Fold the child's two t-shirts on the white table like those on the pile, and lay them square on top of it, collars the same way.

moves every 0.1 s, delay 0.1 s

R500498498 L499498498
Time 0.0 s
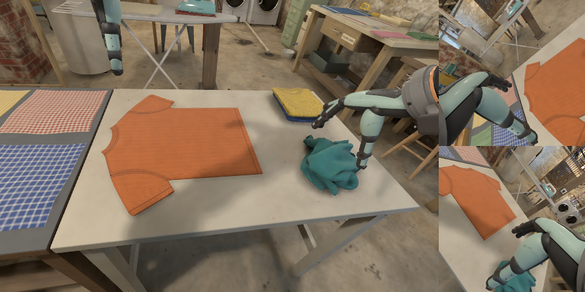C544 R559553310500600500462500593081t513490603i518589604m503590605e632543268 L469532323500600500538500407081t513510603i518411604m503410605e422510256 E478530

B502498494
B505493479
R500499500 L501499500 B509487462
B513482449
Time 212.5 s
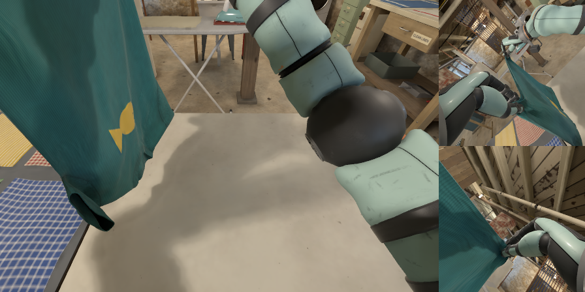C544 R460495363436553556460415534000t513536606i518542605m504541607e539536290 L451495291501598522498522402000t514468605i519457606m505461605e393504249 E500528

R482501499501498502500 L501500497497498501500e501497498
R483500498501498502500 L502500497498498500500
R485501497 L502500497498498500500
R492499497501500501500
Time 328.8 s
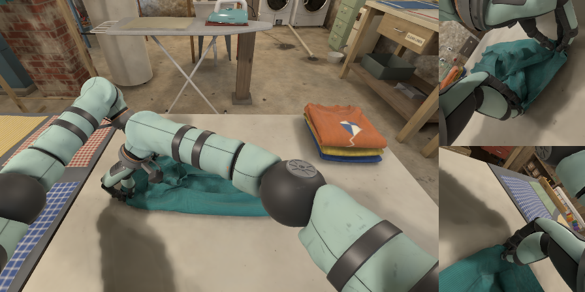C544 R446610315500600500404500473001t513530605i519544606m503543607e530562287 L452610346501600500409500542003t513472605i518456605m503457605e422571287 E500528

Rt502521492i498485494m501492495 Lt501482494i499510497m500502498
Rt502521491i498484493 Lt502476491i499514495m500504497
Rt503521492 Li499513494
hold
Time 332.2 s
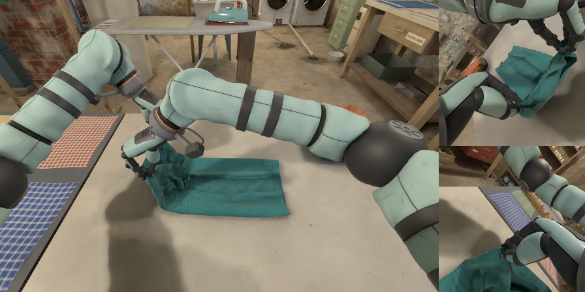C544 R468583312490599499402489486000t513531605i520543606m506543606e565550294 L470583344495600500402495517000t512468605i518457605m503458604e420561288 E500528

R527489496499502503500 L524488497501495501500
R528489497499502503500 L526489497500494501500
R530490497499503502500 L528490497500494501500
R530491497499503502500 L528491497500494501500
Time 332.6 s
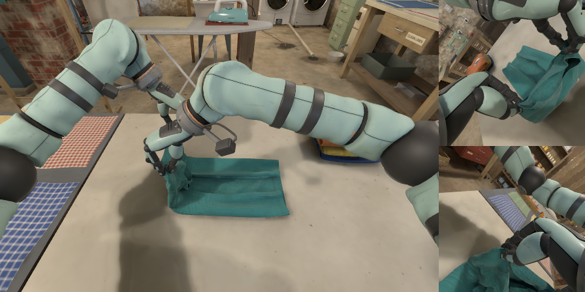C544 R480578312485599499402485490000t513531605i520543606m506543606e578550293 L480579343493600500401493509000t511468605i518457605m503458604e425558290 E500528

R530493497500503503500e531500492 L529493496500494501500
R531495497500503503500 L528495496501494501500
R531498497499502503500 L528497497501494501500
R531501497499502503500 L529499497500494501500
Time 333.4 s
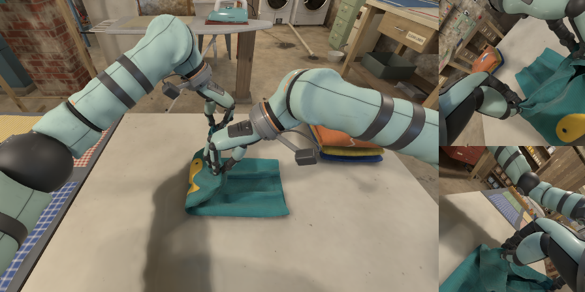C544 R507578310476597500403476499000t513531605i520543606m506543606e606554281 L505578341489599498401488490000t511468605i518457605m503458604e441556293 E500528

R527509497499503502500 L525508498500495501500
R526510498499502502500 L524510498500495501500
R523512498500503502500 L522511498501495501500
R521513498500503502500 L520513498501495501500
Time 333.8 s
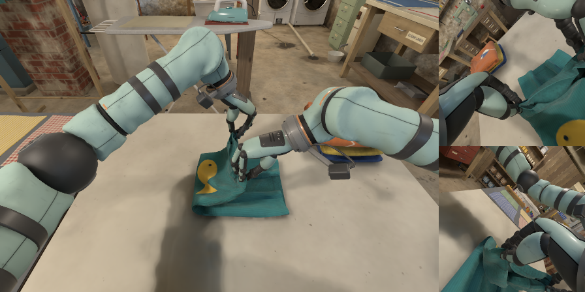C544 R519583310472596501404472503000t513531605i520543606m506543606e616558272 L517583341486599497403486482000t511468605i518457605m503458604e449556293 E500528

R520515498500503502500 L519515498500495501500
R519517498500503502500 L518516498500495501500
R517517498500503502500 L516517498500496501500
R515517498500502502500 L514517498500496501500
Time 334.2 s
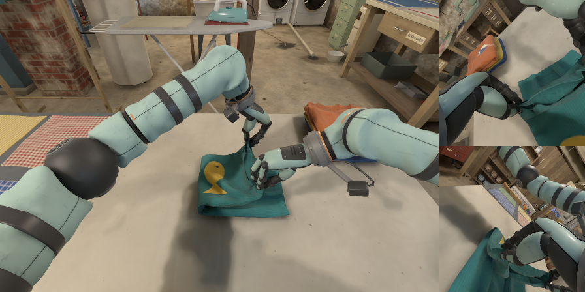C544 R528591309469595503405469508000t513531605i520543606m506543606e622562264 L525591341484599496405483475000t511468605i518457605m503458604e456559292 E500528

R512517498500502501500 L512517498500497501500
R511517498500503500500e506506490 L510516498500497500500
R509517498501502501500e505506491 L508516499
R507515498501502501500e503508492 L507515499501498500500
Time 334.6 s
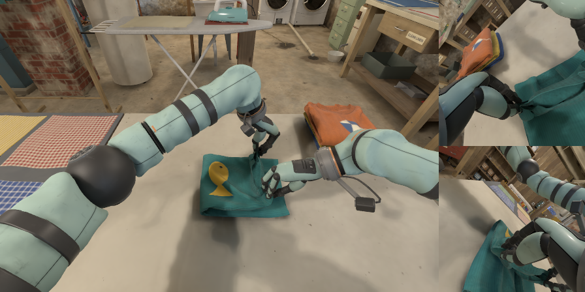C544 R533599309467594504406467511000t513531605i520543606m506543606e625565259 L531599341483598494406482471000t511468605i518457605m503458604e462562291 E500528

R504509499 L504509498
hold
hold
hold
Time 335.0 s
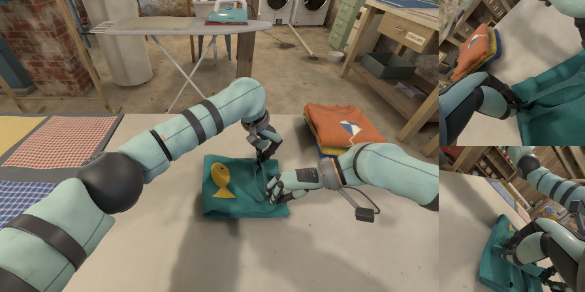C544 R535603309466594505407466513000t513531605i520543606m506543606e626567258 L533603341483598494407482469000t511468605i518457605m503458604e463563290 E500528

hold
hold
R498498499 L497497499
R497498500
hold
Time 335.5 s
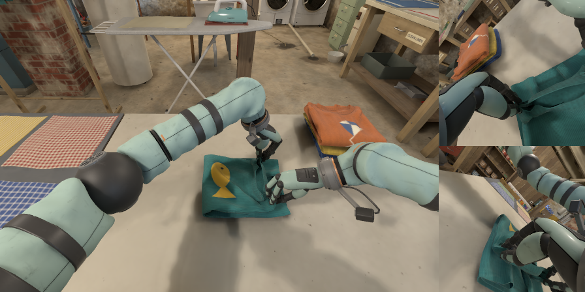C544 R534603309466594505407466513000t513531605i520543606m506543606e625567258 L532603341483598495406482469000t511468605i518457605m503458604e462563291 E500528

hold
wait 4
R499501499 L499500498
R500503499 L500503498
R500503499 L501504498
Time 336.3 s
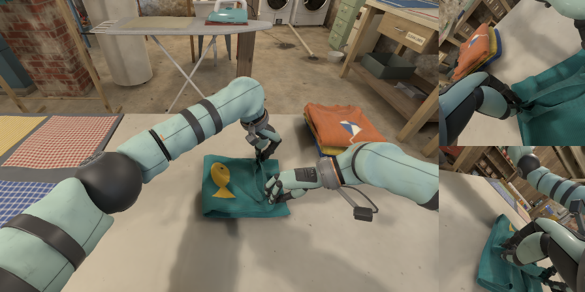C544 R534603309466594505407466513000t513531605i520543606m506543606e625567258 L532603341483598495406482469000t511468605i518457605m503458604e463563290 E500528

R500503499 L501503498
R501504498 L501503498
R501503498 L500503499
R500501499
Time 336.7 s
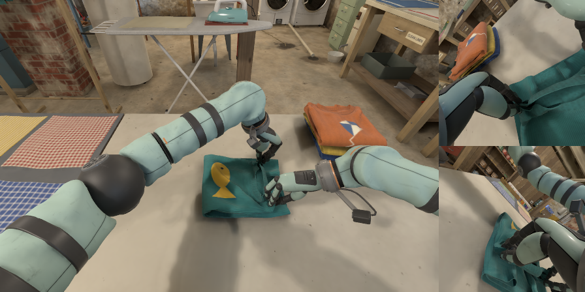C544 R535606309466594505407466513000t513531605i520543606m506543606e625569257 L533606341483598495406482469000t511468605i518457605m503458604e464564290 E500528

L499499498
L499498498
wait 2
L500499498
R500499499t501515494i497492496m498495497 Lt503486494i499507497m500500499
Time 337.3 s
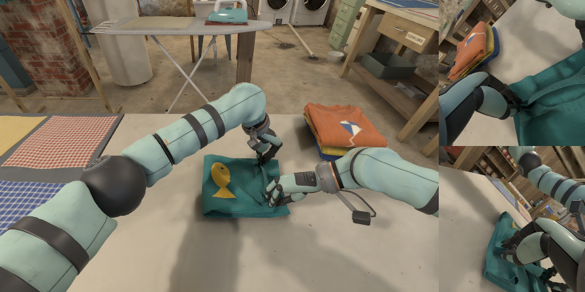C544 R535606309466594505407466513000t513531605i520543606m506543606e625569257 L533606341483598495406482469000t511468605i518457605m503458604e464564290 E500528

R501499499t500502498i499504499m498506499 L500499499t502499498i499495499m500491500
R501499499t500491500i500512500m498513500 L501499499t501510500i499486500m500485501
R501499499t500488500i499515499m500514499 Lt501513500i499485500m500485501
R501499499t500488501i499514500m500513500 L500498498t501513501i500488500m500491501
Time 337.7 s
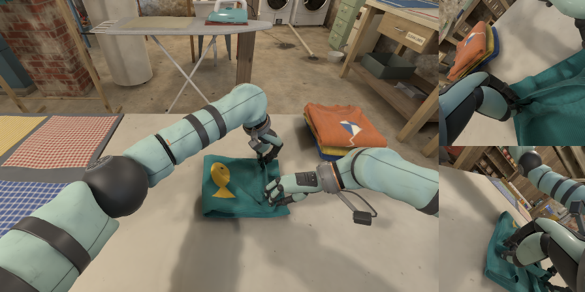C544 R536606309466594505407466513011t513527604i519550605m503551605e626569257 L534606341483598494407482469012t512472604i518449605m503447605e465564290 E500528

R501499499t500495500i499506500m500506500 L501498498t500506500i500495500
R501499499m500502500 L501499498
R501499499m500499500
R501499499 L500499498
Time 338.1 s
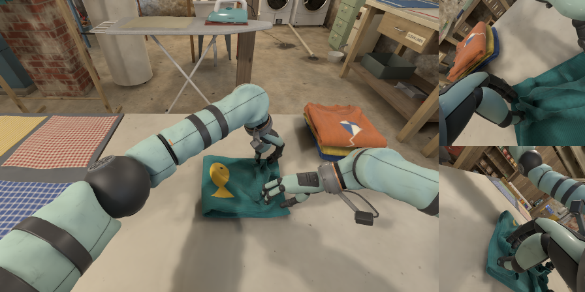C544 R537607309466594505407466513027t513520604i518559605m504559605e626569256 L535607341483598495407482469027t512480604i518441605m503441605e466564289 E500528

R500499499 Lt500499500i500501500
hold
hold
hold
R505499499 L505499498
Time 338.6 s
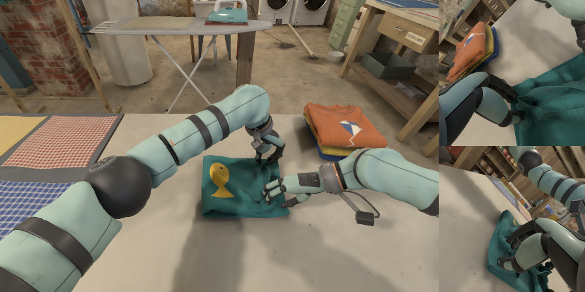C544 R537607309466594505407466513026t513520604i518559605m504558605e626569256 L535607341483598495406482469026t512480604i517442605m503441605e466564289 E500528

R511500499 L511500498
R516499498500501499500 L515499499500499499500
R517498498499503498500 L517498499501499498500
R513496497499506496500 L512495498502498497500
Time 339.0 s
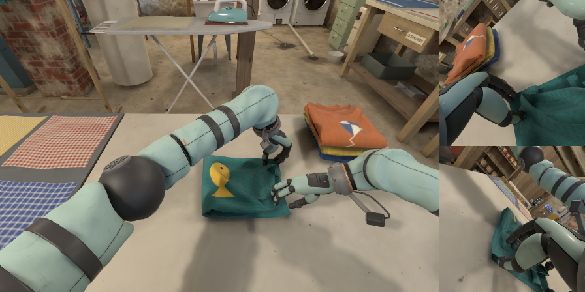C544 R544607309467594505407467515026t513520604i518559605m504558605e629567252 L542607342485599494406484469026t512480604i517442605m503441605e474561287 E500528

R508494496499509495500 L506492499502497496500
R503489497498511494500 L502489499501497496500
R501485497498513494500 L500486499501497497500
R501483496498514495500 L499483500501496497500
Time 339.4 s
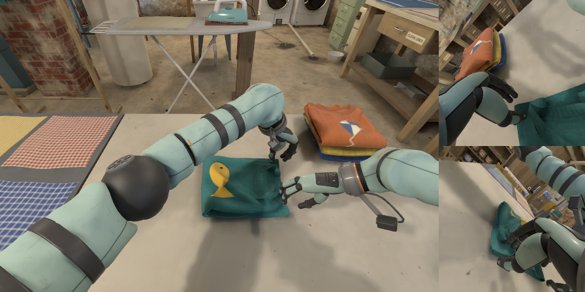C544 R547603308477597507408476531026t513520604i518559605m504558605e631558250 L544603342490599496407489464026t512480604i517442605m503441605e473561288 E500528

R500481496498513496500 L499480500501496497500
R499479498499511496500 L498479500501497498500
R499480499499510496500 L497481501501498498500
R499488499499506498500 L498488500
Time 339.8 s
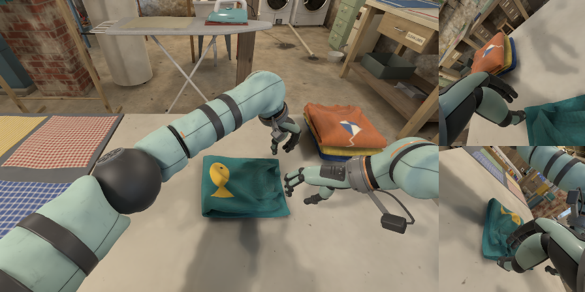C544 R547595308484598509414482548026t513520604i518559605m504558605e632549249 L544595343493600497409493459026t512480604i517442605m503441605e471558289 E500528

R499495499
hold
hold
R498499497500504499500t500497500i500503500m500504500 L498498498t500503500i500497500m500497500
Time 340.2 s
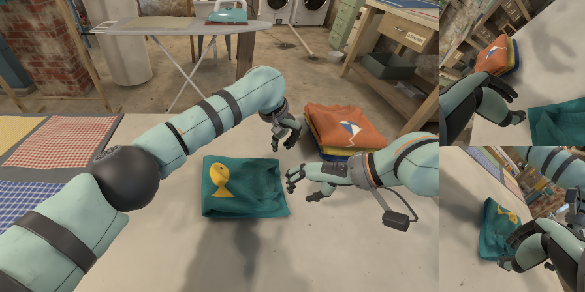C544 R547594308484598509415482549026t513520604i518559605m504558605e632548249 L545595343494600497409493459026t512480604i517442605m503441605e470558289 E500528

R496499496500508499500t500493500i500507500m500507500 Lt500507500i500493500m500493500
R496498497500510500500i500506500 L497498498m500494500
R496498498499511500500 L497498498500501500500
R496499497499512499500
